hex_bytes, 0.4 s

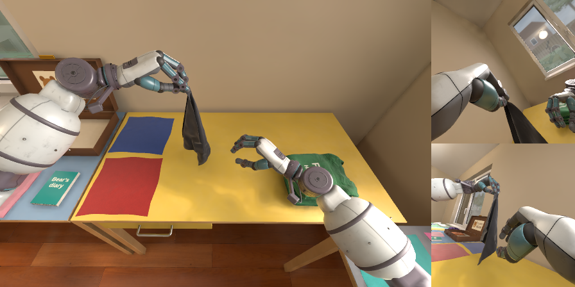R 81 509 402, -77 55 33, -30 -76 58, 22, tips 22 37 153, 30 80 154, 6 80 154. L -96 281 477, 73 64 24, -61 77 -20, 0, tips 18 -54 152, 31 -62 155, 5 -60 153. Base. Head 0 48. Camera 1423, 0 74 67, 100 0 0

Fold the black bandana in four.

89683C8A771D8C9B1FC67800800800800800800800800800800800800800800800FFF800800800800800800800800800800800800800800
